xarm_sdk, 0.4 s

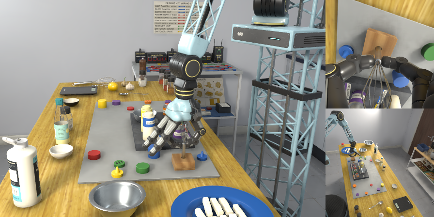R 655 244 981, 0 0 -100, 99 -13 0, 9, tips 0 -20 159, 30 121 160, 0 12 161, -30 122 159. Base. Camera 1219 1116 1455, -46 -83 -31, -88 48 2
arm.set_servo_cartesian([655.4, 243.9, 980.7, -180.0, 0.0, 82.3])
arm.set_gripper_position(49)
arm.move_thumb(0.0, -20.3, 159.0)
arm.move_index(30.3, 121.0, 160.3)
arm.move_middle(0.0, 11.8, 161.1)
arm.move_ring(-30.3, 122.0, 159.4)
base.move(0.0, 0.0, 0.0)

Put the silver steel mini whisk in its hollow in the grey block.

arm.set_servo_cartesian([655.3, 243.0, 998.9, -180.0, 0.0, 82.3])
arm.set_gripper_position(0)
arm.move_thumb(0.0, -15.6, 155.8)
arm.move_index(30.3, 112.6, 167.1)
arm.move_middle(0.0, 3.5, 156.1)
arm.move_ring(-30.3, 112.3, 166.9)
base.move(0.1, 0.0, 0.0)
